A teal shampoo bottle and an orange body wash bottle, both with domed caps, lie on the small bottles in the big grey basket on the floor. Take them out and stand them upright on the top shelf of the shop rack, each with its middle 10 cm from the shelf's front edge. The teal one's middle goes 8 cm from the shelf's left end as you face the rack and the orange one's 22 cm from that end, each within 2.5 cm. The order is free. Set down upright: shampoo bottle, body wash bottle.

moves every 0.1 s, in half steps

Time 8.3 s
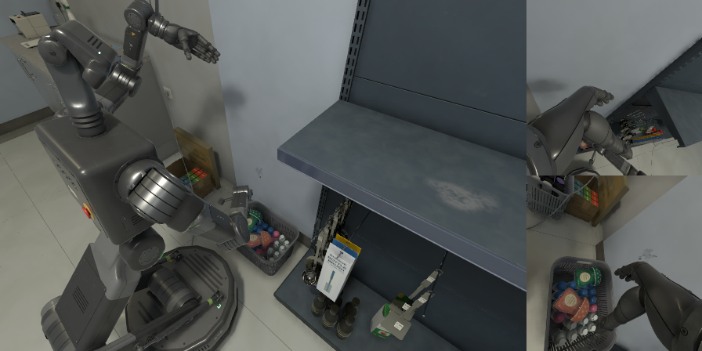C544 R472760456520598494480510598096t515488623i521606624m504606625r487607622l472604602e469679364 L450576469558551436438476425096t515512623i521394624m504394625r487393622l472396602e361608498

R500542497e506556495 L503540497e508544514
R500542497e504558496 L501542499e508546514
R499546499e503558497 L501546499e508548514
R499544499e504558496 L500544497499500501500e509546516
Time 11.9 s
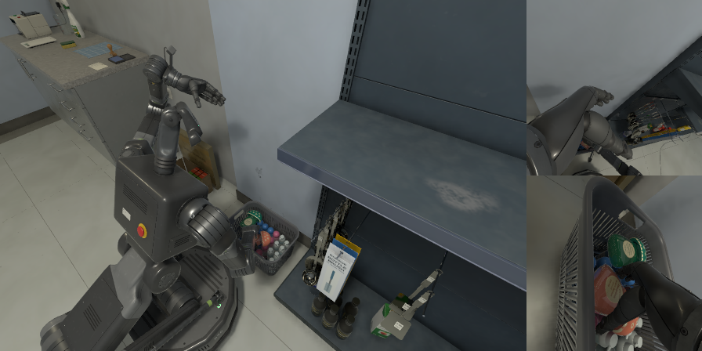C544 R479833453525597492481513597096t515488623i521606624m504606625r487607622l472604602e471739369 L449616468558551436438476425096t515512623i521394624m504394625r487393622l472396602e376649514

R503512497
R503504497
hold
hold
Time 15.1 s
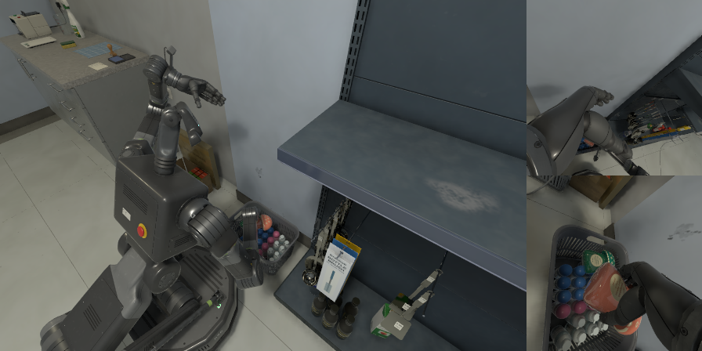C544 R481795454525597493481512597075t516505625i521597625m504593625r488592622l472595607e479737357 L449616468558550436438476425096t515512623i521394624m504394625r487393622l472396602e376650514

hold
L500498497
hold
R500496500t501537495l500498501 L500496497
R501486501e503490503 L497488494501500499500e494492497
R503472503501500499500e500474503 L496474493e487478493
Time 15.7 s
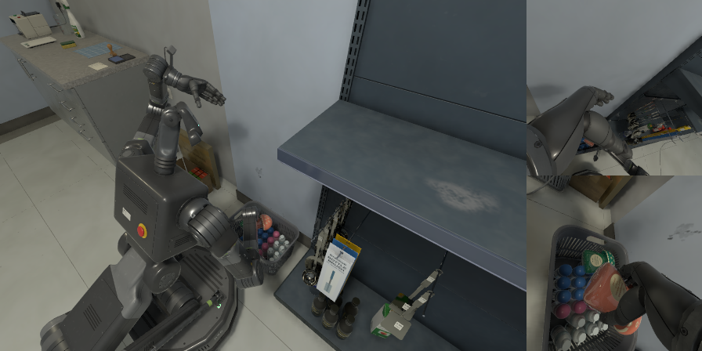C544 R481795454525597492481513597075t516505625i521597625m504593625r488592622l472594607e479737357 L450616468558550436438477425096t515512623i521394624m504394625r487393622l472396602e375649514

R503456503e494456503 L493460490e482464487
R500448500501500499500e491442503 L495450491501500499500e479456484
R500440500e491436503 L497444494e479448481
R500438500e494436503 L499440499e482444481
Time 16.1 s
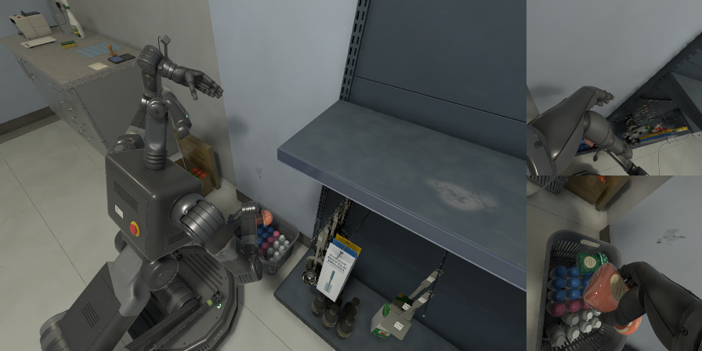C544 R482786454526596493481512597075t516505625i521597625m504593625r488592622l472594607e478726357 L448607466558550436437478425096t515512623i521394624m504394625r487393622l472396602e372639511

R500448500e493440504 L500450500e484454483
R500458500e491442503 L501458499e482460484
R500456500e491442503 L501458499e482458484
R500452500e493442501 L500454497e484454483
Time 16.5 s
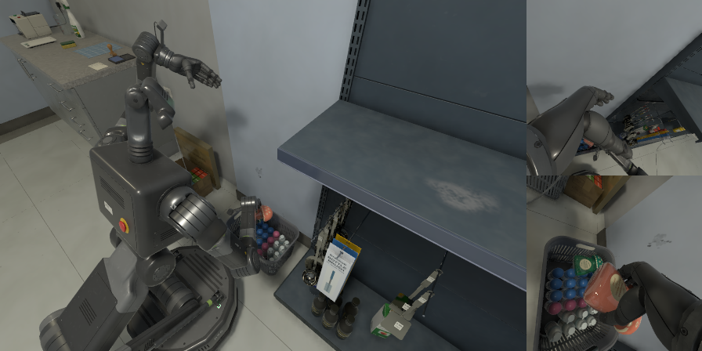C544 R482775455526596493481512597075t516505625i521597625m504593625r488592622l472594607e476714358 L448596466558550436437478425096t515512623i521394624m504394625r487393622l472396602e368629507

R499456499e493444501 L499458499e485458484
R499456499t500537495e491444503 L501458499e485458484
R499458499e491444503 L501460499e485460484
R499458499e491444503 L501458499e485458484
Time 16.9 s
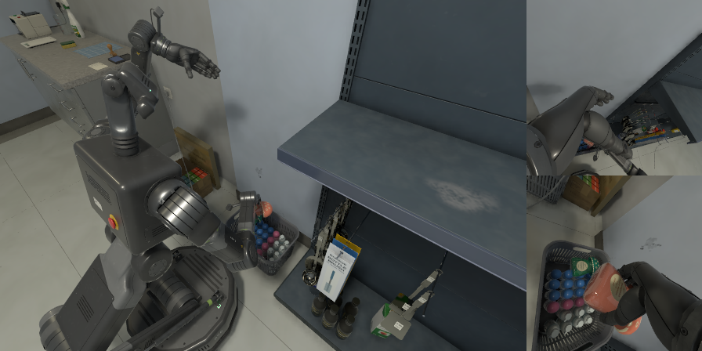C544 R482767455526596493481512597075t515505625i521597625m504593625r488592622l472594607e475702358 L449588467558550436437478425096t515512623i521394624m504394625r487393622l472396602e365620504

R499460496e491446503 L501460499e486458485
R497458497e491446503 L501458499e489458486
R499456499e491444503 L501458499e489456486
R497456497e490446504 L501460499e489458486
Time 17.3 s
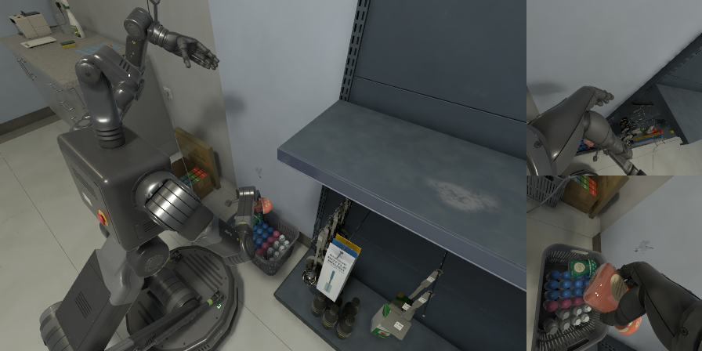C544 R482758455526596493481512597075t515505625i521597625m504593625r488592622l472595607e473691359 L449579467558550436437478425096t515512623i521394624m504394625r487393622l472396602e362612501

R499458496e490446504 L501462501499498501500e488458487
R499464496e489446505 L503464500e488460487
R499474496499500501500e488452508 L503474500e486466488
R496488496e490472507 L503490500e492484494
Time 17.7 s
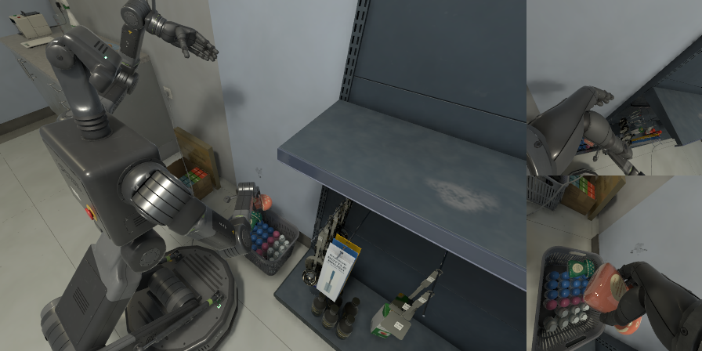C544 R482751454525596493481512597075t515505625i521597625m504593625r488592622l472595607e471680360 L449572467558550436438477425096t515512623i521394624m504394625r487393622l472396602e359604498

Le496498498
hold
L500494497
hold
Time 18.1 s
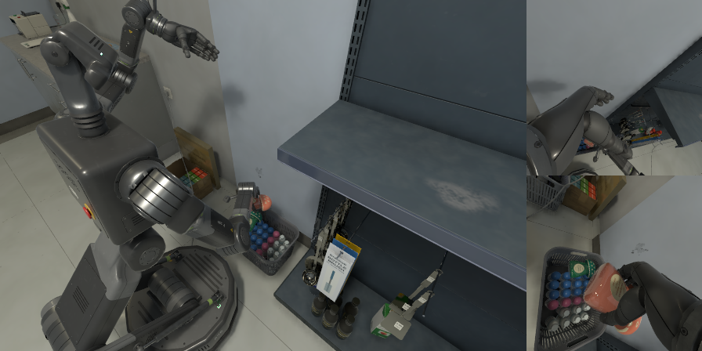C544 R481752454525597492481513597075t515505625i521597625m504593625r488592622l472595607e470680360 L450573468558550436438477425096t515512623i521394624m504394625r487393622l472396602e359603498

hold
R500474497503498497500
R502444493507494493500
R505414487509492489500
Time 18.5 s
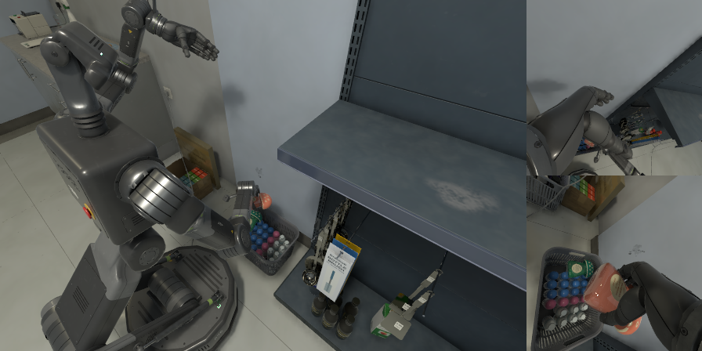C544 R481747453527596495479511597075t515505625i521597625m504593625r488592622l472595607e471680357 L450573468558550436438477425096t515512623i521394624m504394625r487393622l472396602e359603498

R505396482510490485500
R505386482512488483500
R505380482513488482500
R506380480513488482500
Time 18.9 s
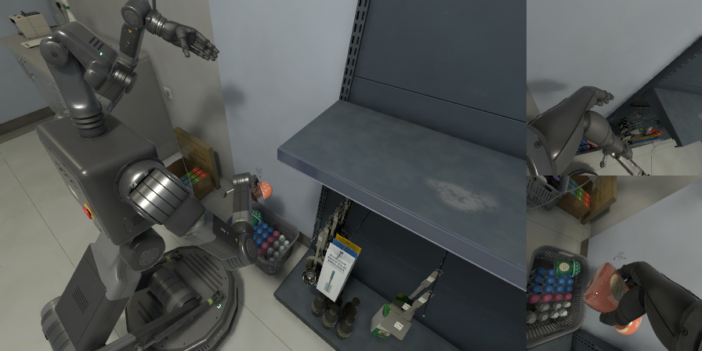C544 R483725450538592505473506596075t515505625i521597625m504593625r488592622l472595607e476679348 L450573468558550436438477425096t515512623i521394624m504394625r487393622l472396602e358603498

R506380480512488483500
R508380479512488483500
R509378480513488482500
R508380479513488482500
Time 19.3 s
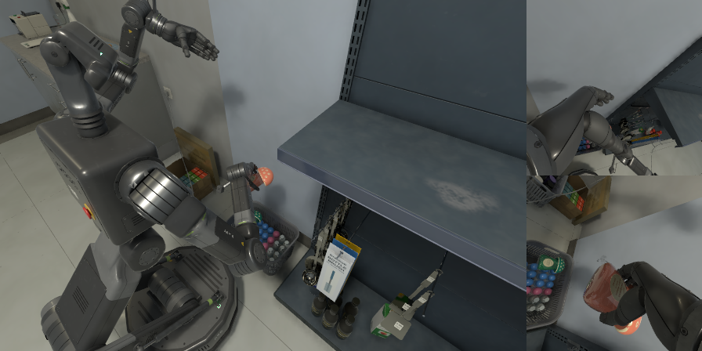C544 R485704447547587516466502594075t515505625i521597625m504593625r488592622l472595607e483675342 L450573468558550436438477425096t515512623i521394624m504394625r487393622l472396602e359603498

R508382479510488482500
R509382478509488483500
R512382478512488483500
R513382476512490483500
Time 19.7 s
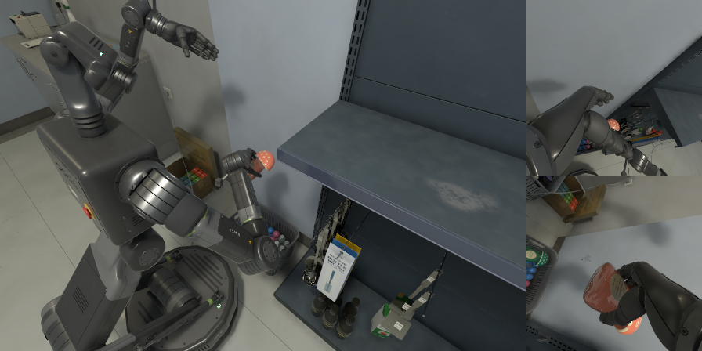C544 R487677443557577529457498590075t515505625i521597625m504593625r488592622l472595607e492669340 L450573468558550436438477425096t515512623i521394624m504394625r487393622l472396602e359603498

R512384475512490483500
R512384475510490485500
R515382472509490483500
R516384471509490483500
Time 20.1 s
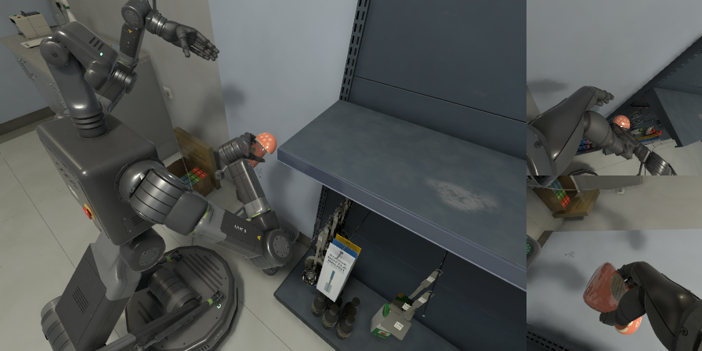C544 R490653438563568538450497587075t515505625i521597625m504593625r488592622l472595607e501660341 L450573468558550436438477425096t515512623i521394624m504394625r487393622l472396602e359603498

R518384469510490482500
R518388469512490483500
R521386467509492483500
R524388464509492483500
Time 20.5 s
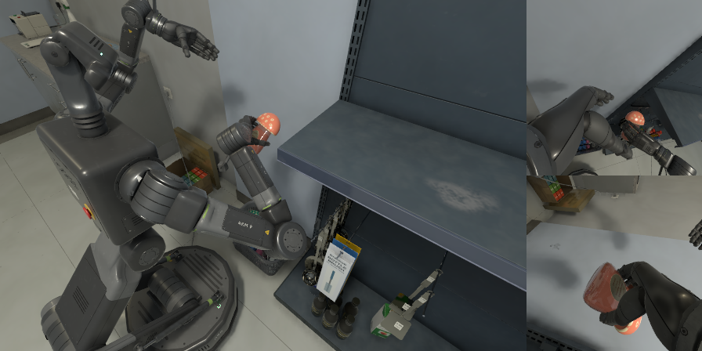C544 R494630432567557547444498583075t515505625i521597625m504593625r488592622l472595607e510648340 L450573468558550436438477425096t515512623i521394624m504394625r487393622l472396602e359603498

R527388464509494483500e534440490
R529392461509494483500e526444484
R535392459509496483500e525442477
R540398454509496480500e519446465
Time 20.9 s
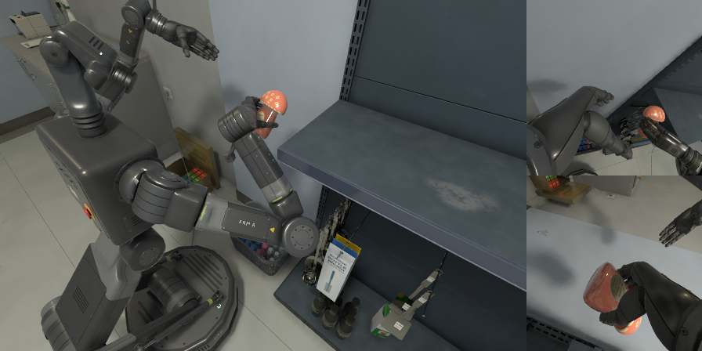C544 R501607425571545554440500580075t515505625i521597625m504593625r488592622l472595607e516635336 L450572468558550436438477425096t515512623i521394624m504394625r487393622l472396602e358603498

R542402452509498480500
R550406448509500480500
R555412445511502479500
R561420442509504478500e496478446
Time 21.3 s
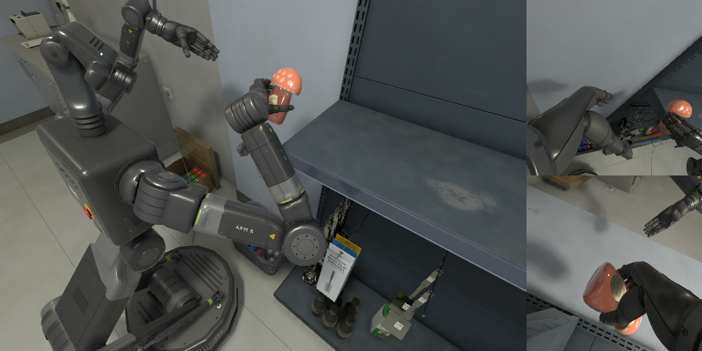C544 R510590416575533557439503579075t515505625i521597625m504593625r488592622l472595607e518627327 L450572468558550436438477425096t515512623i521394624m504394625r487393622l472396602e359603498

R565428438509506478500e492492450
R571440433512508478500e484508451
R576450429512512478500e481522457
R579458426512514478500e480534473
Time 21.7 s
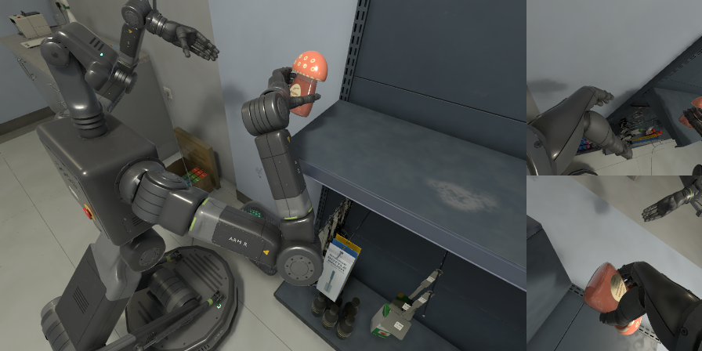C544 R526575401582515555444506583075t515505625i521597625m504593625r488592622l472595607e515628317 L450573468558550436438477425096t515512623i521394624m504394625r487393622l472396602e359603498

R579464423513516476500e481544488
R580474422513516476500e480554499
R580484422512518478500e480556508
R579492423512518478500
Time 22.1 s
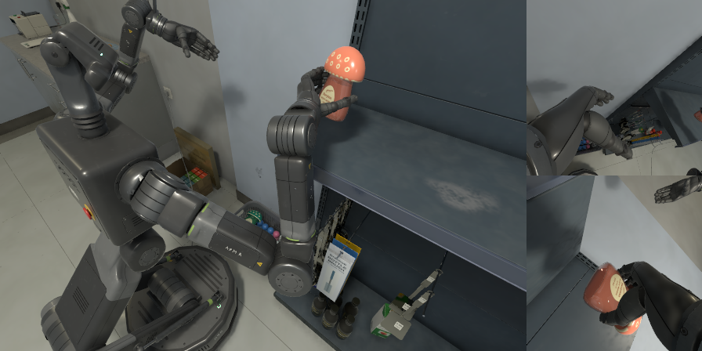C544 R541569386588498548453507588075t515505625i521597625m504593625r488592622l472595607e511638316 L450573468558550436438477425096t515512623i521394624m504394625r487393622l472396602e359603498

R577500424512518481500
R573510429512516483500
R565518438510514485500
R554528452507510487500
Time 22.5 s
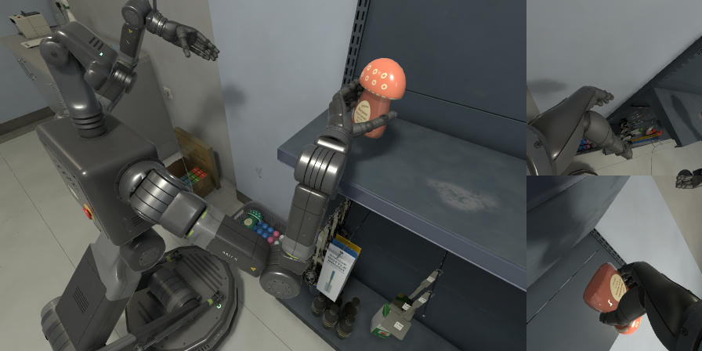C544 R559571369592481536465504593075t515505625i521597625m504593625r488592622l472595607e506648319 L450572467558551436438477425096t515512623i521394624m504394625r487393622l472396602e359603498

R545534463505508490500
R533538474503506494500
R523536484503504497500e481534521
R512526492
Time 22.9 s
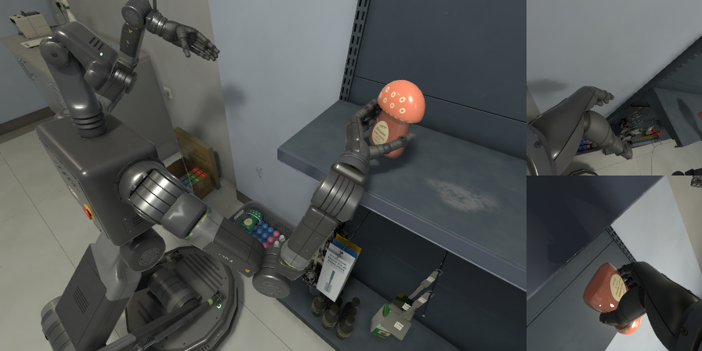C544 R567579363592476531469503595075t515505625i521597625m504593625r488592622l472595607e501656322 L450572467558551436438477425096t515512623i521394624m504394625r487393622l472396602e359603498

hold
hold
hold
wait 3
R493492501
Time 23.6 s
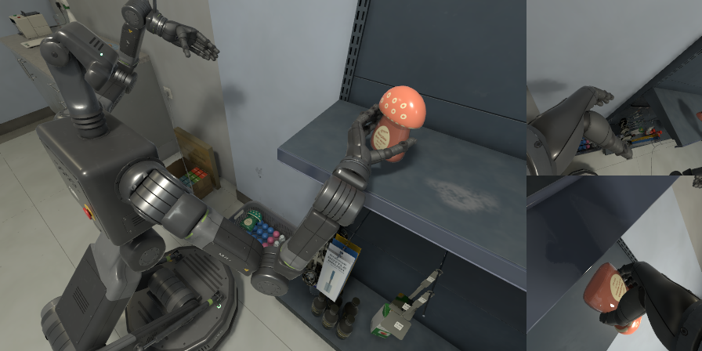C544 R568581363592476531469503595075t515505625i521597625m504593625r488592622l472595607e500657323 L450572468558551436438477425096t515512623i521394624m504394625r487393622l472396602e359603498

Rt501536495i501479502m500488500l499498501
hold
hold
R494512503499500499500
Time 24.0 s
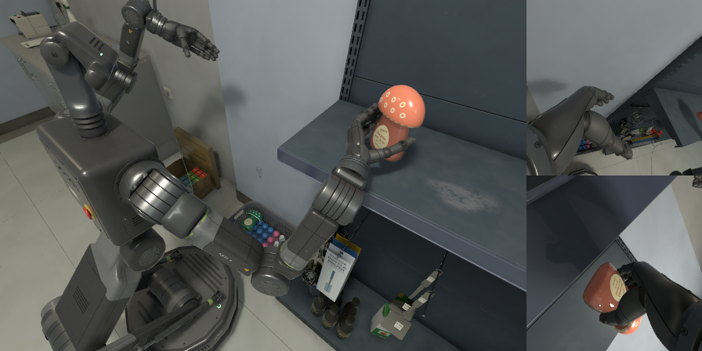C544 R568580363592476531469503595075t515505625i522597625m505593626r488592622l472595607e501657323 L450572468558550436438477425096t515512623i521394624m504394625r487393622l472396602e359603498

R493526504
R494534505499500499500
R496530504
R494524503500500497500
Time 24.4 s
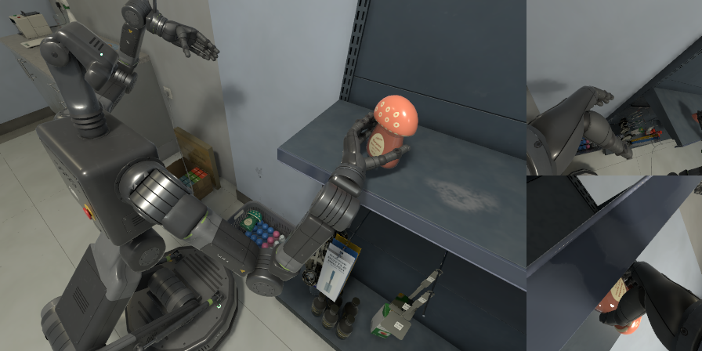C544 R567587364592475531469504595075t516505625i522597625m505593626r488592622l472595607e497662325 L450573468558551436438477425096t515512623i521394624m504394625r487393622l472396602e359603498

R496520501
R496516501
R497510500
R496504498
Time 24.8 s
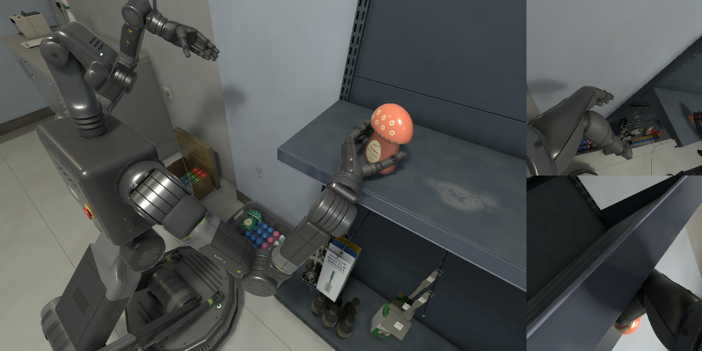C544 R567591364592474531469504595075t516505625i522597625m505593626r488592622l472595607e493665326 L450572468558550436438477425096t515512623i521394624m504394625r487393622l472396602e359603498

hold
hold
R497498503499500501500
hold
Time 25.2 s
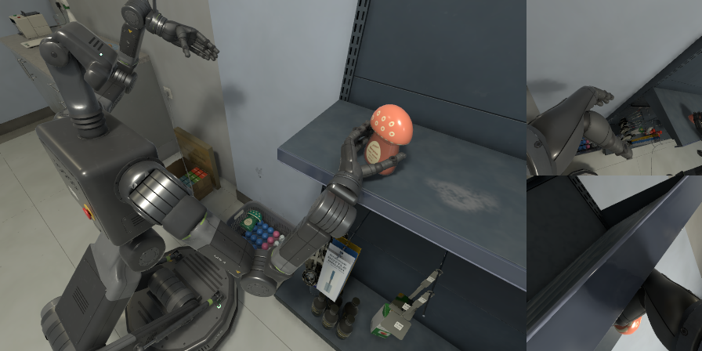C544 R567591364592475531469504595075t515505625i522597625m504593626r488592622l472595607e493665326 L450572467558550436438477425096t515512623i521394624m504394625r487393622l472396602e359603498

hold
Rt501528498i500484502m499492500l499499501
Rt500509500i500495501m500497500l500499500
Rt500499500i500501500m500501500r500501500l500501500
R497498500r500502500l500502499
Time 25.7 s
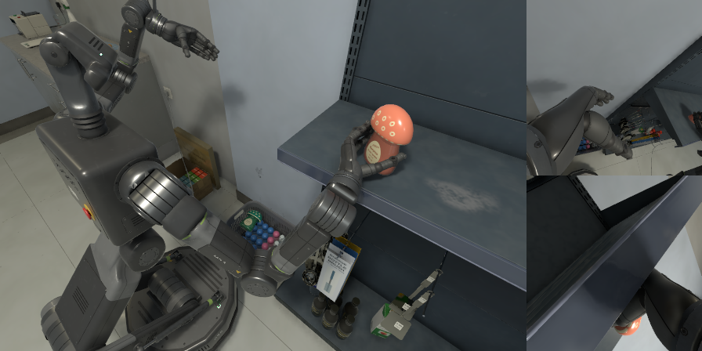C544 R567591364592475531469504595078t516502625i521598625m504593626r488592622l472593608e493665326 L450572467558550436438477425096t515512623i521394624m504394625r487393622l472396602e359603498

Rt499500500i501502500m500503500r500503500l500503499
Rt500501501i500502501m500503500r500503500l500503499
Rt500495501i500504500m500506500r500507500l499506497
Rt500488498i500505499m500511500r500509500l499508496
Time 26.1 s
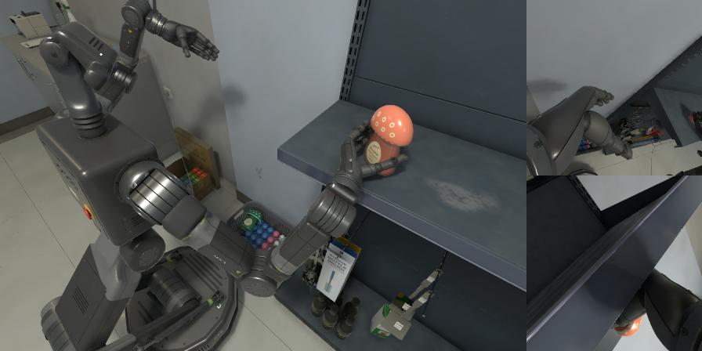C544 R567591364592475531469504595085t516499625i521603625m504596626r487595622l472597606e493665326 L450572467558550436438477425096t515512623i521394624m504394625r487393622l472396602e359603498

Rt499487497i500504499r500508500
Rt499489496r500507500l500505497
Rt500496499i500501500m500502499
Rt500501500i499500500
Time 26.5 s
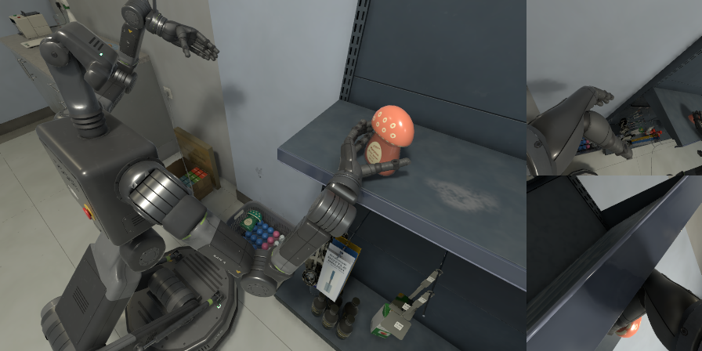C544 R567591364592475531469504595096t515485622i521606624m504606626r487606622l472604602e493665326 L450572468558550436438477425096t515512623i521394624m504394625r487393622l472396602e359603498

Rt500503501i500499500
Ri500499500
hold
Ri500501500
hold
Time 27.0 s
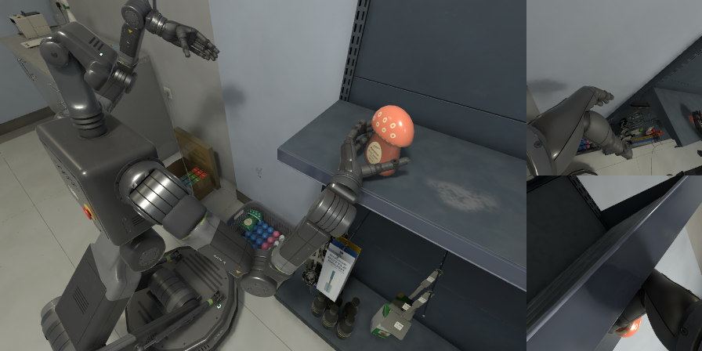C544 R567591364592475531469504595096t515488623i521606624m504606625r487607622l472604602e493665326 L450572468558550436438477425096t515512623i521394624m504394625r487393622l472396602e359603498

hold
hold
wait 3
R496498498 L497498500499500501500
R479498495 L497500500493494504500
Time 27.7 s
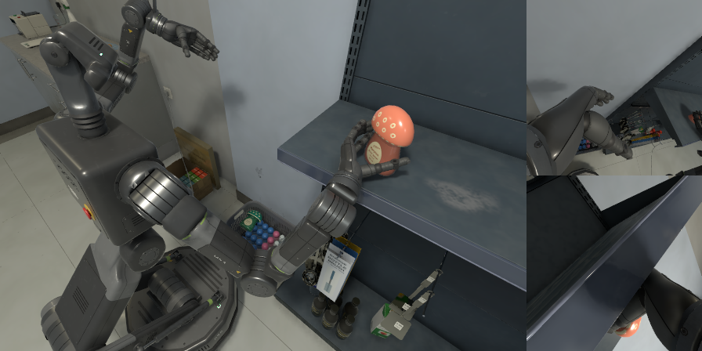C544 R566591364592475531469504595096t515488623i521606624m504606625r487607622l472604602e493665325 L450572468558550436438476425096t515512623i521394624m504394625r487393622l472396602e359603498

R459496489 L496504501487488504500
R438496484 L493506501481482507500
R423494477e475518496 L493508501477480508500
R418492457e476516489 L494508503473476509500
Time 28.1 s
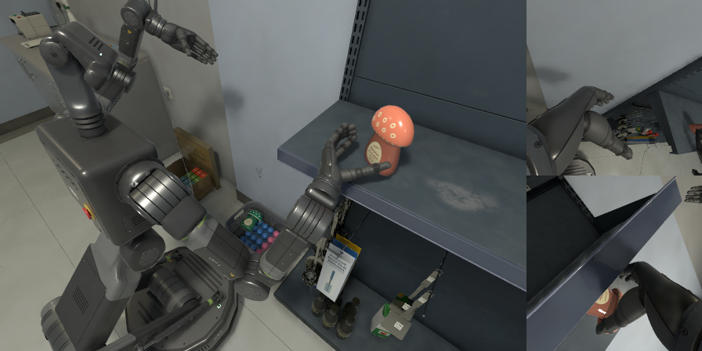C544 R553591360592475531469504595096t515488623i521606624m504606625r487607622l472604602e489668324 L450574468564545437450462422096t515512623i521394624m504394625r487393622l472396602e358603498

R421488434e479508478 L494510503473474509500
R436486417e488500470 L494510503473474509500
R449484411 L496508501473474509500
R459486412 L496512501471474510500
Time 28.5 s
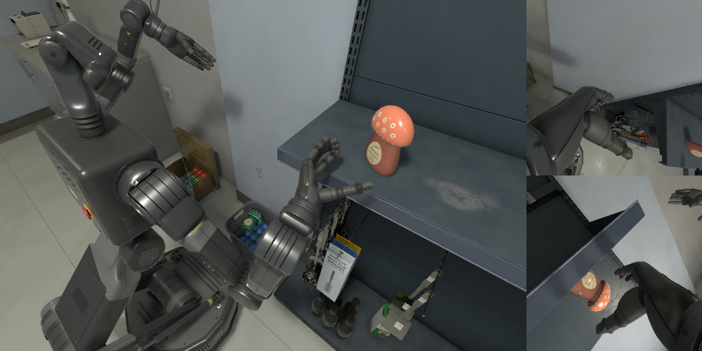C544 R541589343592475531469504595096t515488623i521606624m504606625r487607622l472604602e486669319 L449576469573537442468444424096t515512623i521394624m504394625r487393622l472396602e357602498

R466486420 L496512501471474510500
R471488431 L496514504471474510500
R473490443 L496512504471474510500
R477490453 L497514503473474512500
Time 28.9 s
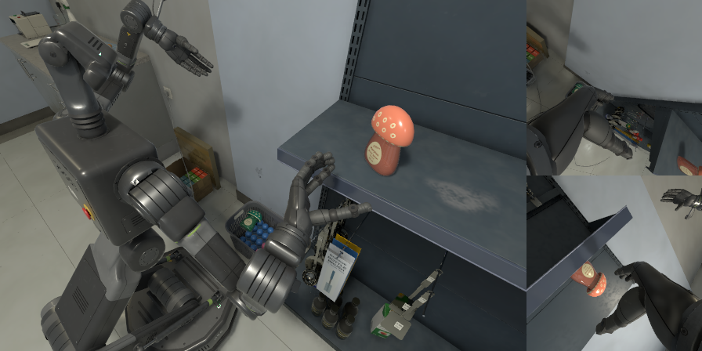C544 R535587330592475531469504595096t515488623i521606624m504606625r487607622l472604602e487666313 L449579469580532450486427433096t515512623i521394624m504394625r487393622l472396602e357601498

R483492461 L497516503473474512500
R491494479 L500516503473474509500
L498518504473474509500
L498520504471474510500
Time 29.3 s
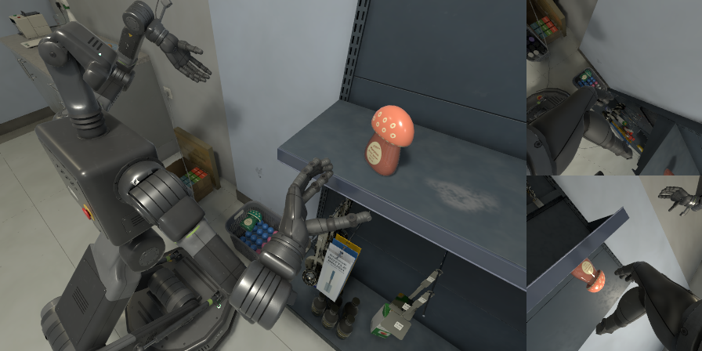C544 R533586326592475531469504595096t515488623i521606624m504606625r487607622l472604602e487664311 L449582470587529459504415447096t515512623i521394624m504394625r487393622l472396602e358600498

L497520503473474512500
L498520504473474512500
L500522503473474509500
L500524503473472509500
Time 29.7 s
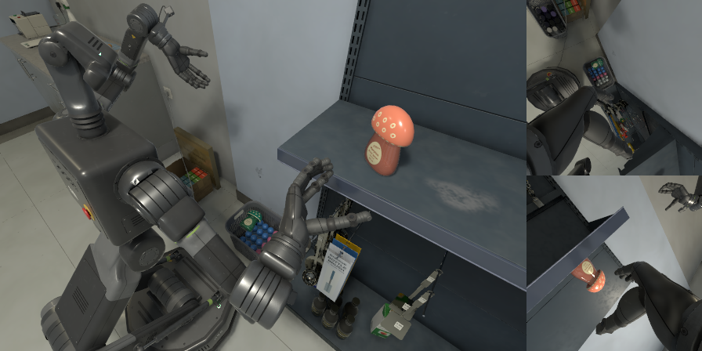C544 R533586326592475531469504595096t515488623i521606624m504606625r487607622l472604602e487664311 L449586471591529469517408464096t515512623i521394624m504394625r487393622l472396602e359601498

L500526503474472511500
L501526504474474511500
L501530504473474509500
L501532504473472509500
